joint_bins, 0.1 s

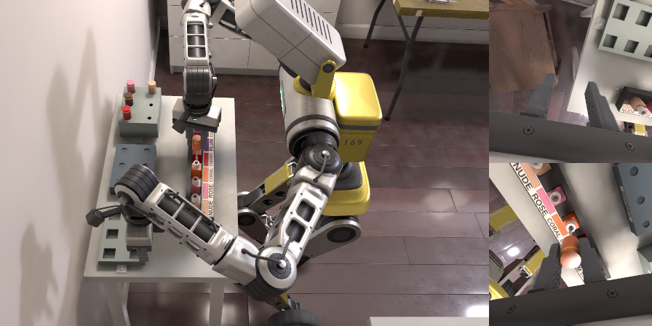R joints 114 8 -94 104 -68 84 -162, 323 46 169, 0 0 -100, 97 -24 0, 23. L joints 97 68 -74 96 95 -112 29, 421 378 207, 0 0 -100, 0 -100 0, 40. Torso joints 330. Base. Camera 301 938 1153, -8 -64 -76, -100 3 8

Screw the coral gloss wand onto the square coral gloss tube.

127 128 127 129 126 127 129 43 128 128 128 128 128 128 128 93 128 128 128 128
